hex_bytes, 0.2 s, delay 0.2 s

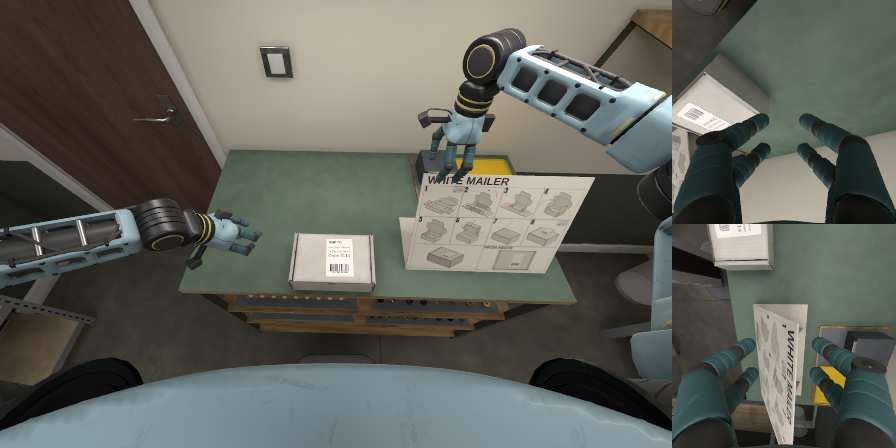R 251 416 416, 0 100 -9, 2 9 100, 58, tips 18 -37 131, 19 37 131, -19 37 131, -19 -37 131. L -221 540 302, 30 87 40, -80 0 60, 30, tips 19 23 131, 19 -23 131, -19 -23 131, -19 23 131. Base. Head 0 58. Camera 1573, 0 85 53, 100 0 0

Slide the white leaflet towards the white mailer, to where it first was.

80367D7807257F87FF77A8008008008008008008008008008008008007FF7F97FD800800800B9F800800800800800800800800800800800800800800800800800
